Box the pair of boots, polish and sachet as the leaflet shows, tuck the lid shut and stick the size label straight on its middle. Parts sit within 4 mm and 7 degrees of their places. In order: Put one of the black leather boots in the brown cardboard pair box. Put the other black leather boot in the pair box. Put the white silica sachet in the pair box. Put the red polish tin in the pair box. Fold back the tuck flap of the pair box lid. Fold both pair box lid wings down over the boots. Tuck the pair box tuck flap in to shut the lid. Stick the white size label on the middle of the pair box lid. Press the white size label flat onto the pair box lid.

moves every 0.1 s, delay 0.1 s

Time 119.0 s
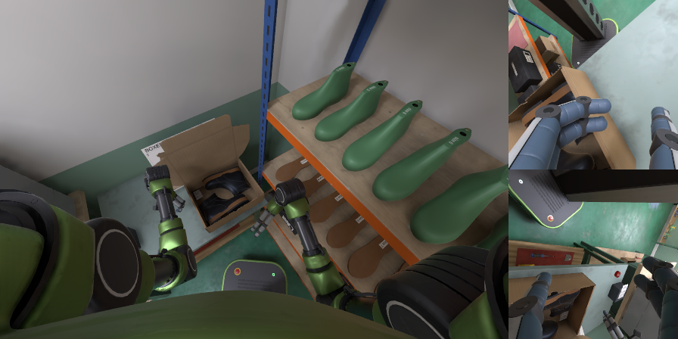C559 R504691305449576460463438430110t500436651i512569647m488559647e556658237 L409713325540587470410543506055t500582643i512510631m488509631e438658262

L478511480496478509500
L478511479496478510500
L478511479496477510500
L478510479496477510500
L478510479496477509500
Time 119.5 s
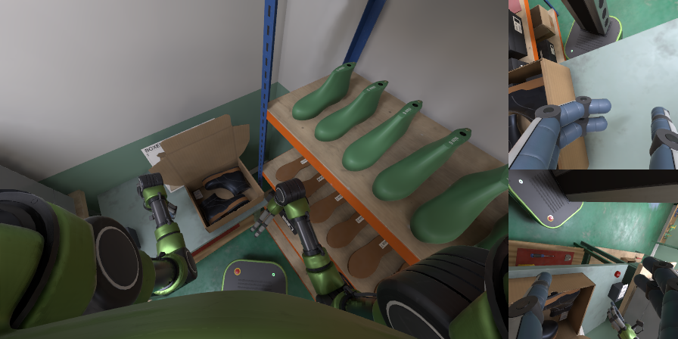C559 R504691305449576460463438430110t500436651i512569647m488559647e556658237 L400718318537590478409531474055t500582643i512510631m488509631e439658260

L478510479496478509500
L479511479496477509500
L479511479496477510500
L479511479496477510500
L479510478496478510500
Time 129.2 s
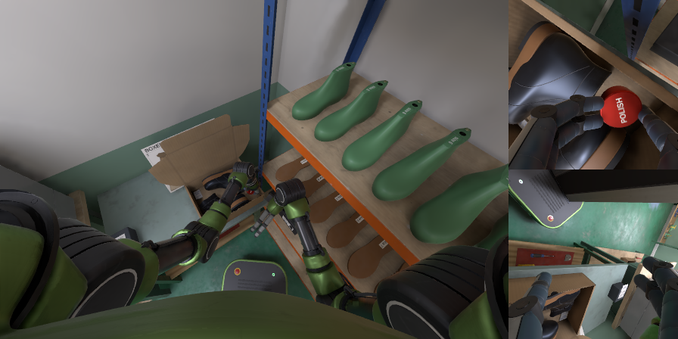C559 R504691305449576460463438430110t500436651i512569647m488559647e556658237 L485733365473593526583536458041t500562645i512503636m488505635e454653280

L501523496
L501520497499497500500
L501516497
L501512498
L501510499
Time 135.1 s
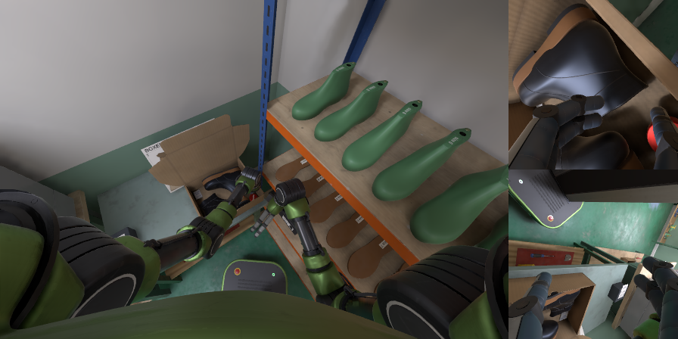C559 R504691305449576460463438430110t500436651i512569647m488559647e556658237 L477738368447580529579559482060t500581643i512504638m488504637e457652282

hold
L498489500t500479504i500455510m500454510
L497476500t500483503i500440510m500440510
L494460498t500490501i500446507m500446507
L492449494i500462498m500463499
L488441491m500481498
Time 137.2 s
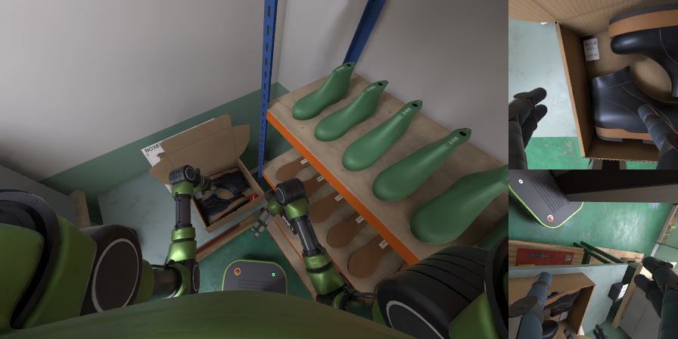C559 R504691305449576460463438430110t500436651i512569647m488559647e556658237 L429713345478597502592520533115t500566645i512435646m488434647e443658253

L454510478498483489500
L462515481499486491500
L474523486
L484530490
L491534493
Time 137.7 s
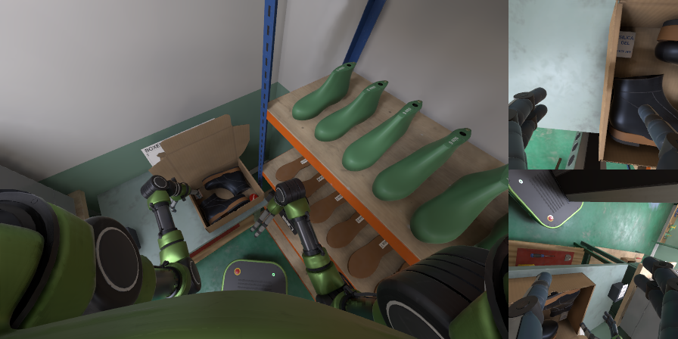C559 R504691305449576460463438430110t500436651i512569647m488559647e556658237 L412718336494600497585507552115t500566645i512435646m488434647e442658253

L493534494
L493525494500500500500
L491515494
L490506493
L490502493
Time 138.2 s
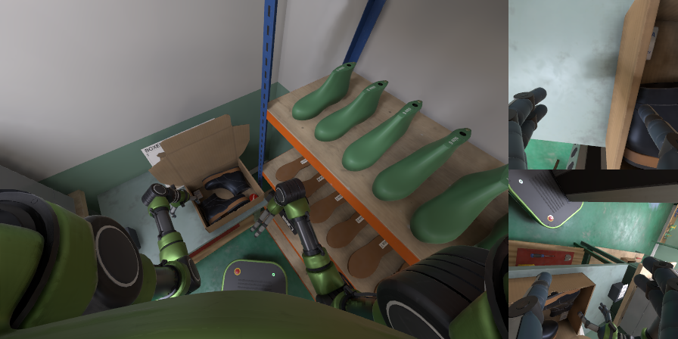C559 R504691305449576460463438430110t500436651i512569647m488559647e556658237 L408730334494600497584507553115t500566645i512435646m488434647e442658254

L487500491
L484499489
L481499487
L479499486t500495502
L478499485
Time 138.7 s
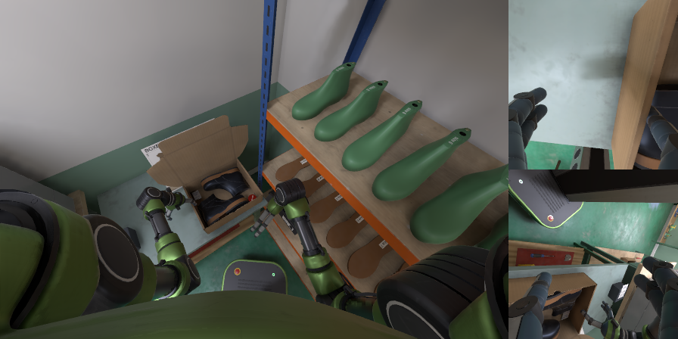C559 R504691305449576460463438430110t500436651i512569647m488559647e555658237 L403730330494600497584507553119t500570644i512435646m488434647e441658254

L478499485t500494502
L478499485t500494502
L478499485t500493502
L478499485
L478499485t500494501
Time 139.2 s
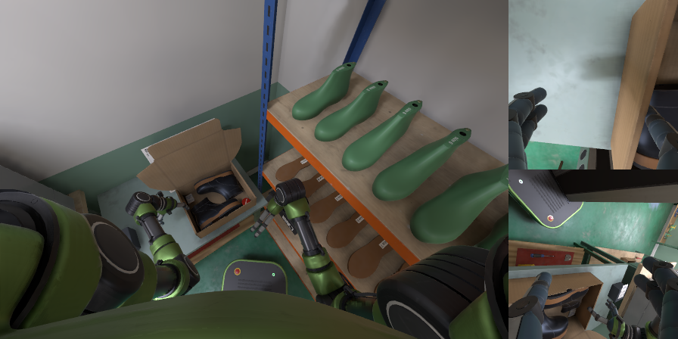C559 R504691305449576460463438430110t500436651i512569647m488559647e556658237 L394730325494600497584506553117t500568645i512435646m488434647e440658255

L479500486t500494501
L481499487
L484499489
L488497492
L496488496
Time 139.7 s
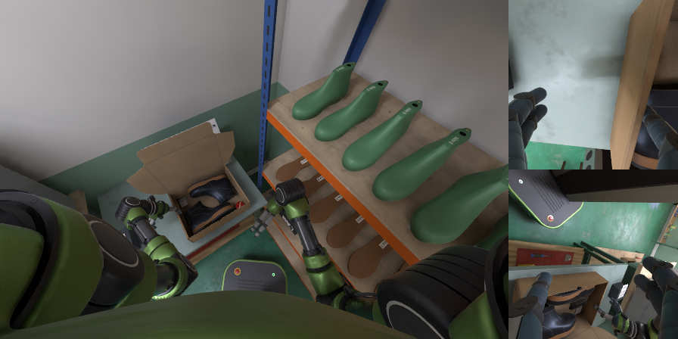C559 R504691305449576460463438430110t500436651i512569647m488559647e556658237 L386730320494600497584506553114t500565646i512435646m488434647e438658256

L502477500t500497501
L505462502
L506454502
L504463501t500502500
L503478500t500503499
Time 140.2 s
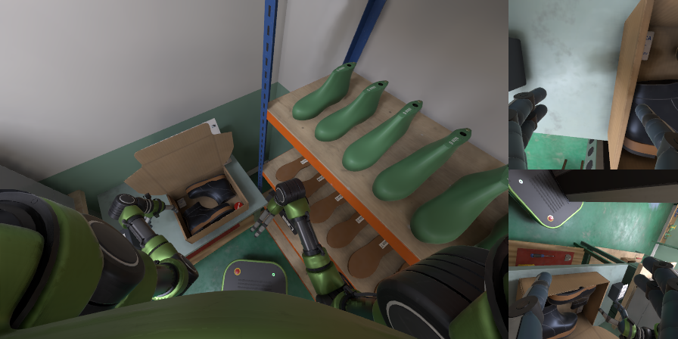C559 R504691305449576460463438430110t500436651i512569647m488559647e556658237 L386721320494600497584507553111t500563647i512435646m488434647e439658256

Lt500503499
Lt500502499
hold
hold
L522499507498500504500
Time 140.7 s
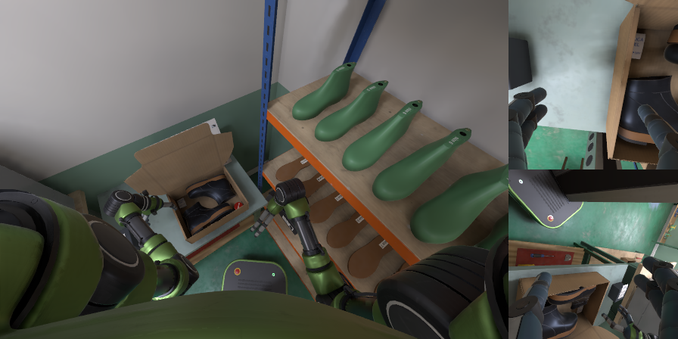C559 R504691305449576460463438430110t500436651i512569647m488559647e556658237 L387715320494600497584507553115t500566645i512435646m488434647e440658255

L544499515496501507500
L563499521494501510500
L569499523494502510500
L570499523494502510500
L570499523494502510500
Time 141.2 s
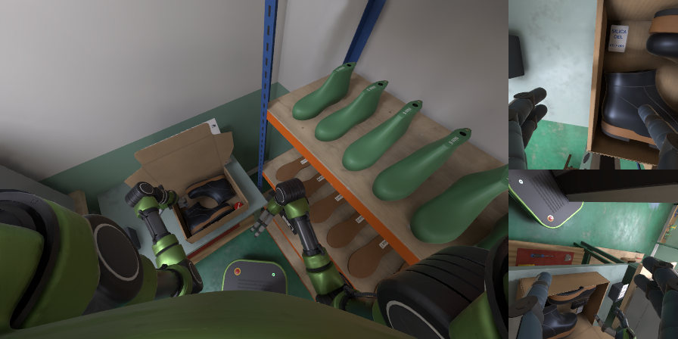C559 R504691305449576460463438430110t500436651i512569647m488559647e556658237 L402715326485598491584518552115t500566645i512435646m488434647e444658251

L569499524494502510500
L569499524494502510500
L569499524494502510500
L569500523494501510500
L564503522494501510500
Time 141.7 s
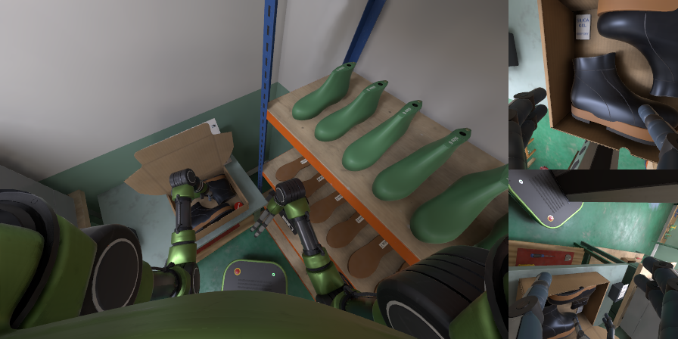C559 R504691305449576460463438430110t500436651i512569647m488559647e556658237 L430715336470594482581535546115t500566645i512435646m488434647e443658252

L556508519495501508500
L540517514496501506500
L526525509
L514533505
L507537503
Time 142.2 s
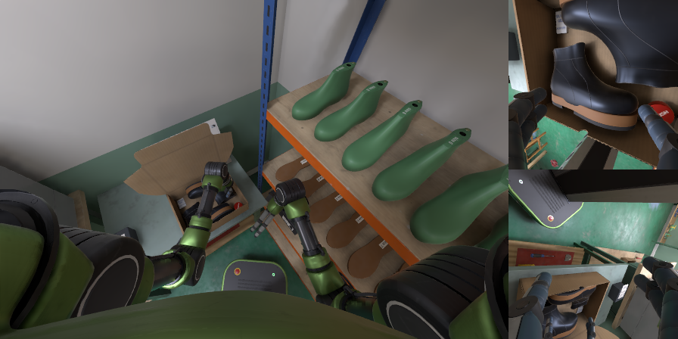C559 R504691305449576460463438430110t500436651i512569647m488559647e555658237 L450720343459588476577548542115t500566645i512435646m488434647e444657264

L504539501
L503538502
L502531503
L501522505
L500512507
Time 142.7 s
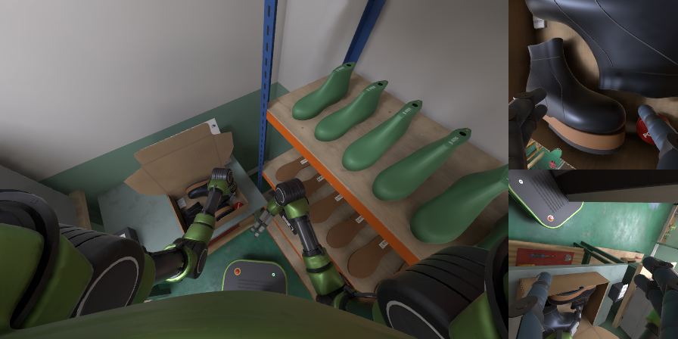C559 R504691305449576460463438430110t500436651i512569647m488559647e556658237 L452735345459588475577548542115t500566645i512435646m488434647e446657269

L499505507
L499501506
L499499506
hold
hold
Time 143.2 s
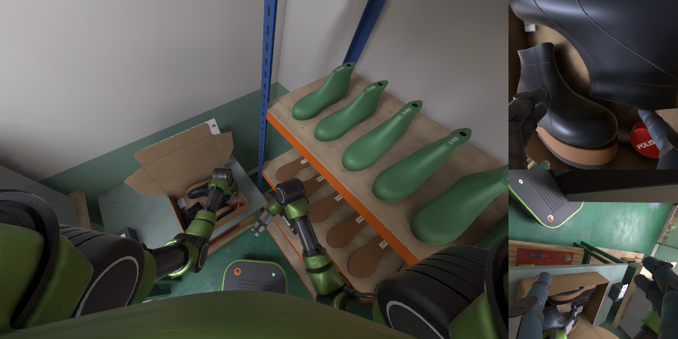C559 R504691305449576460463438430110t500436651i512569647m488559647e556658237 L452738348459588476577547542115t500566645i512435646m488434647e446656272

hold
hold
L500499501
L499499502
L499499503
hold
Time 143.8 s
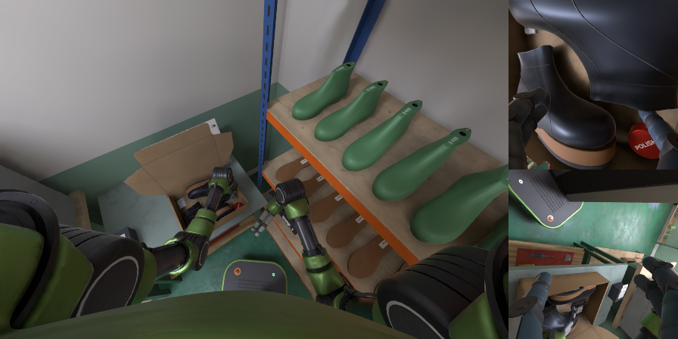C559 R504691305449576460463438430110t500436651i512569647m488559647e556658237 L452738349459588476577547542115t500567645i512435646m488434647e446656273

L499499501
Lt500500501
hold
Lt500499501
hold
Lt500498500
L500496498501499499500
L502491495502499498500t500498500
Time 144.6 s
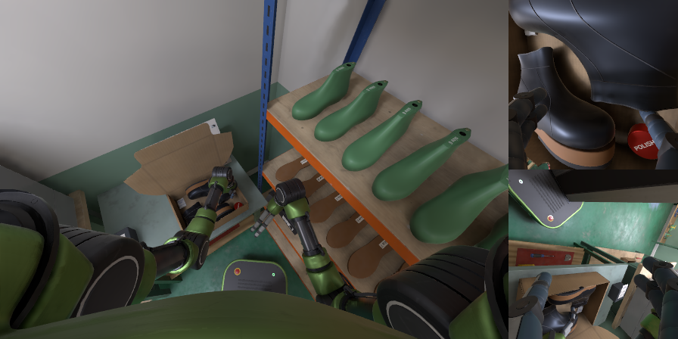C559 R504691305449576460463438430110t500436651i512569647m488559647e556658237 L452738350459588476577547542116t500568646i512435646m488434647e446656274

L502484493504497495500t500498500
L501480494508495490500
L500479498511493486500t500501500
L498484502513492483500t500501500
L498490507513492482500
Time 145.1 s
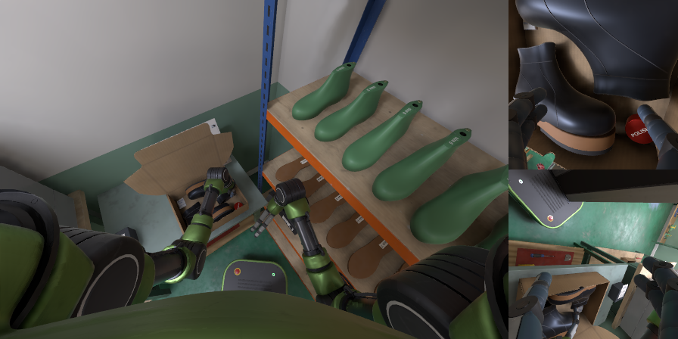C559 R504691305449576460463438430110t500436651i512569647m488559647e556658237 L453732348469593481579537549114t500566646i512435646m488434647e444657266

L498498512513492482500
L499503515513492483500
L499506517514491483500
L499508516513492484500
L498511514512492485500
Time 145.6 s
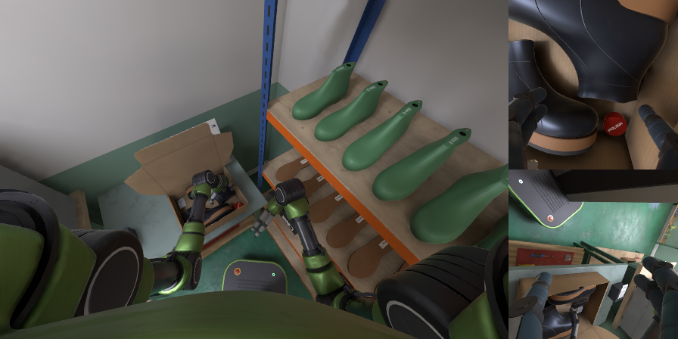C559 R504691305449576460463438430110t500436651i512569647m488559647e556658237 L453731354494600497578507562115t500567646i512435646m488434647e443658260

L499516510509494489500
L499521506
L500524503503499497500
L501526502501500499500
L501524501
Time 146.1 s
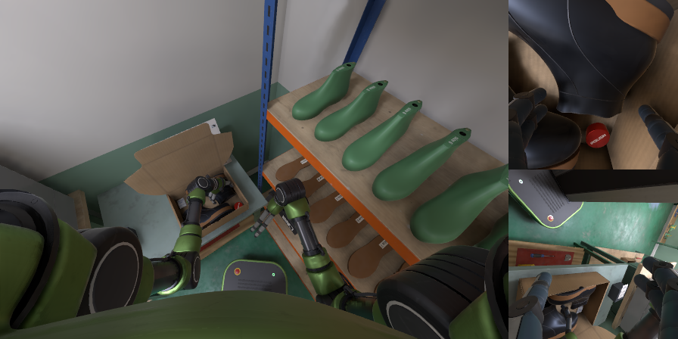C559 R504691305449576460463438430110t500436651i512569647m488559647e556658237 L453738359509599508573488567115t500567646i512435646m488434647e442658260

L501520500
L500515499
L499509499i500502501
L497504499i500502501
L496502499
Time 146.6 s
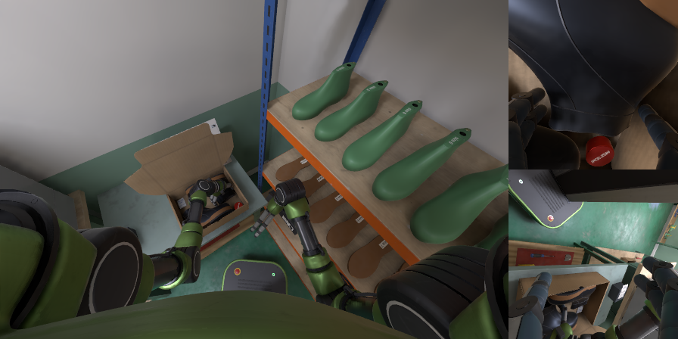C559 R504691305449576460463438430110t500436651i512569647m488559647e556658237 L453746359509599508573488567115t500566646i512434646m488434647e442657264

hold
L498500499
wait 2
L498500499t500497501
L497500499
L496500499t500496501
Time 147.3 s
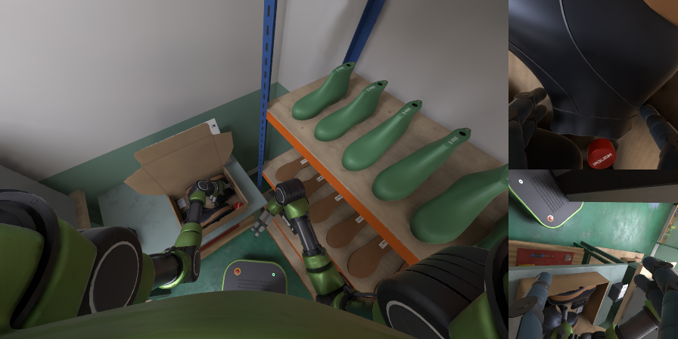C559 R504691305449576460463438430110t500436651i512569647m488559647e556658237 L452746359509599508573488567117t500569645i512435647m488434647e441657264

hold
Lt500495501
hold
Lt500494502
hold
Lt500494502
hold
Rt500497495i500493500m500499500 L499495499t500493502
Rt500501495i500489500 L500487500
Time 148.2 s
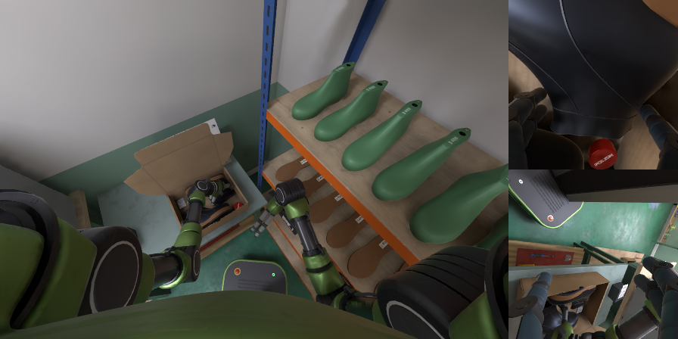C559 R504691305449576460463438430110t500436651i512569647m488559647e555658237 L451746359509599509573487567116t500568645i512435647m488434647e441657264

Rm500499499 L501475499
Rt500505498i500497500 L501464498
Rt500502499i500499499 L501453494t500501500
Rt500499500 L501444487t500504499
Rt500503501i500496500m500496501 L501438482
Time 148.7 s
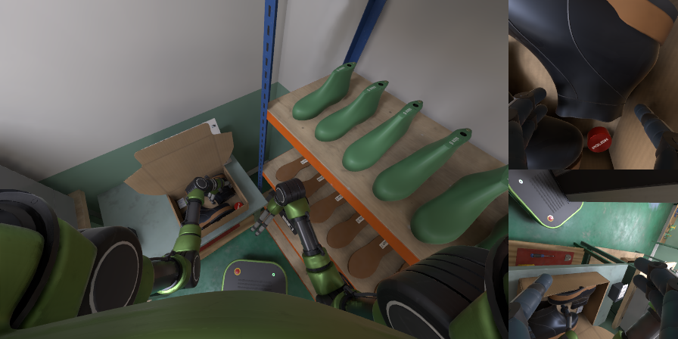C559 R504691305449576460463438430101t500440646i512559647m488558646e556658237 L451736358509599509573488567110t500562647i512434647m488434647e442658259

Rt500502500i500501500m500501500 L501435480t500503499
Ri500501500m500501500 L500445482
L500465488
hold
hold
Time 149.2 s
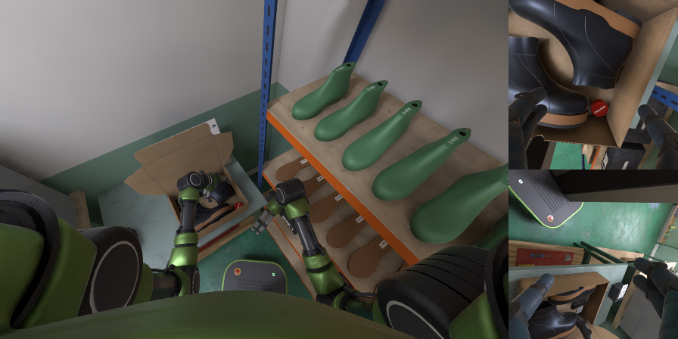C558 R504691305449576460463438430100t500441646i512558647m488558647e556658237 L451714352509599509573488567114t500566646i512435647m488434647e443658250

hold
hold
B500500501
B497500508
B492499521
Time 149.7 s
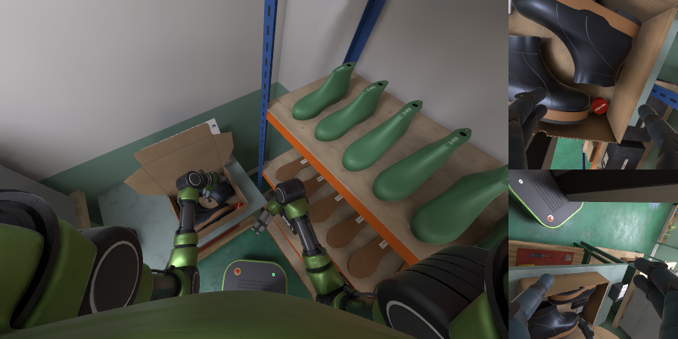C559 R504691305449576460463438430100t500441646i512558647m488558647e556658237 L451713352509599508573488567115t500566646i512435647m488434647e443658249

B486497537
B481496551
B477495561
B474495569
B473494573
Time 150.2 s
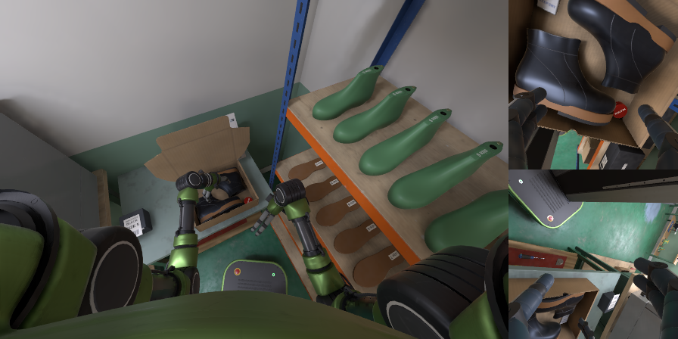C559 R504691305449576460463438430100t500441646i512558647m488558647e556658236 L451713351509599508573488567115t500566646i512435647m488434647e443658248

B473494574
B474494570
B477495564
B481496553
B485497541
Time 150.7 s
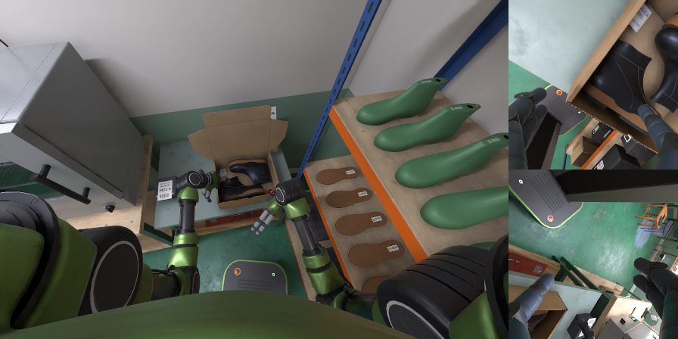C558 R504691306449576460463438430100t500441646i512558647m488558647e556658238 L452713352509599508573488567115t500566646i512435647m488434647e443658250

B490499526
hold
hold
hold
hold
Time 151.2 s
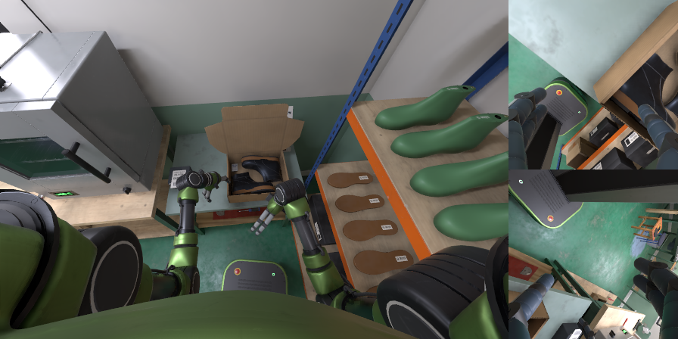C558 R504691306449576460463439430100t500441646i512558647m488558647e556658238 L452713352509599509573488567115t500566646i512435647m488434647e443658250

hold
hold
hold
hold
hold
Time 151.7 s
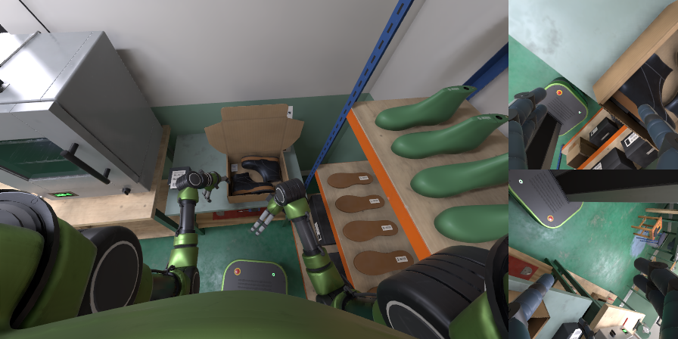C558 R504691305449576460463438430100t500441646i512558647m488558647e556658237 L451713352509599508573488567115t500566646i512435647m488434647e443658249

R501500502501501500500 L501499501500501501500
R504500510506505500500 L504493505503505505500
R507500520512510500500 L507487509506511509500
R509499529516514500500 L510482513507515512500
R511499534518516500500 L512481516508517514500
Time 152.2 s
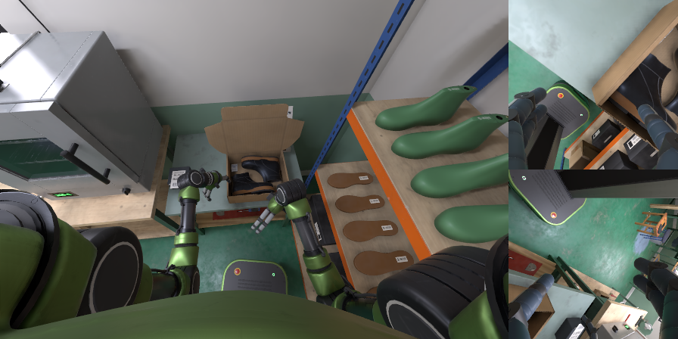C559 R505691308448578466460442429100t500441646i512558647m488558647e556658236 L452711353505599510576489564115t500566646i512435647m488434647e443658250

R512499536519517501500 L513481517508518515500
R512499537519517501500 L512481518508518515500
R512499537519517501500 L512481518507517515500
R513498537519517501500 L512480517507517515500
R514497537519517501500 L513480518508517516500
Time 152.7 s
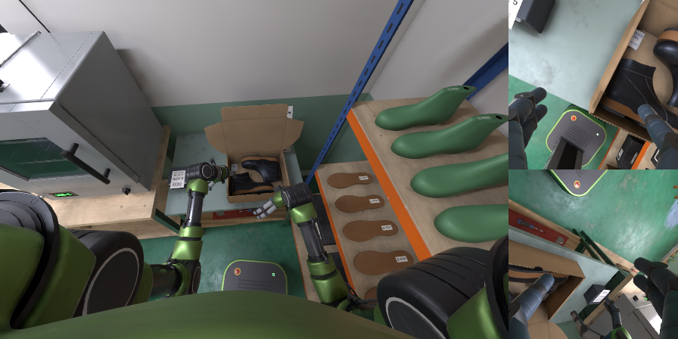C559 R509691324443582499444460427100t500441646i512558646m488558647e557657232 L456704361489597522591501542115t500566646i512435647m488434647e443658255

R515497537520517501500 L513480517508517516500
R516496537520516501500 L513480517508517516500
R517496538520516502500 L513479517507517515500
R518496538520516502500 L513480517507517515500
R519496539520516503500 L513479517507517515500
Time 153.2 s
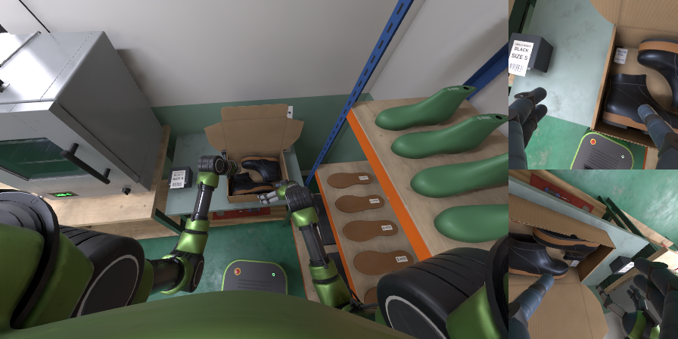C559 R515689341445577533429477434100t500441646i512558646m488558647e558657229 L461696368475590536596519521115t500566646i512435647m488434647e444658261

R521495539521515503500 L513480516508517516500
R523494539521515503500 L513479516508517516500
R524493539521514503500 L514479516508517516500
R525493540521513503500 L514478516507517516500
R527492540520512504500 L514478516507517516500
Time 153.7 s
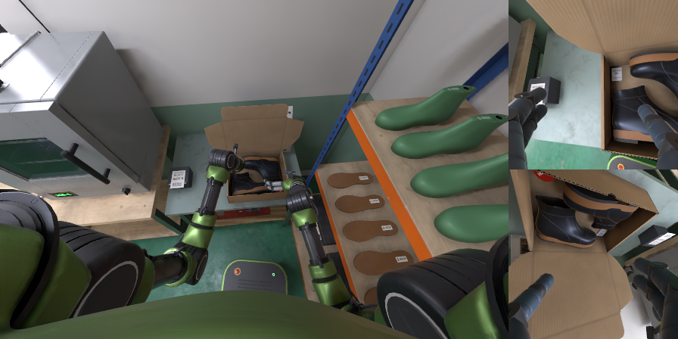C559 R524687358452561564416491446100t500441646i512558646m488558646e557657229 L466687376466578552592539501115t500566646i512435647m488434647e446657265

R528491540520511504500 L514478517507517516500
R529490539519511504500 L514479516507516516500
R529489539518510504500 L515478516507516517500
R530489538517508505500 L515477515507516517500
R531488537516507505500 L515477515507517517500
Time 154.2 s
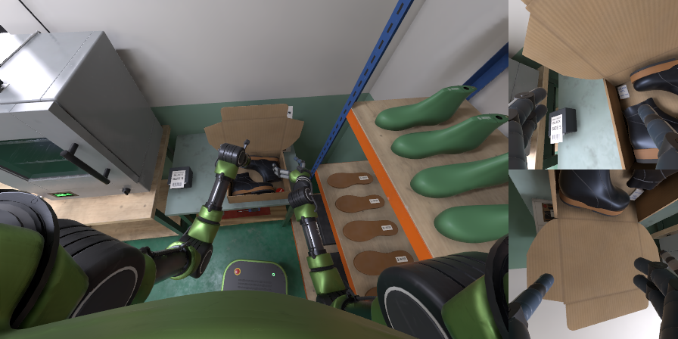C559 R535683375461538584409499458100t500441646i512558646m488558647e554658235 L472679383464564567579559485115t500566646i512435647m488434647e449656270

R532487536515506505500 L514477516507516516500
R532486536515506505500 L514477516507516517500
R533486536514505505500 L514477515507516517500
R531486534512505505500 L515476515507516517500
R523489524508503504500 L516476515507516517500
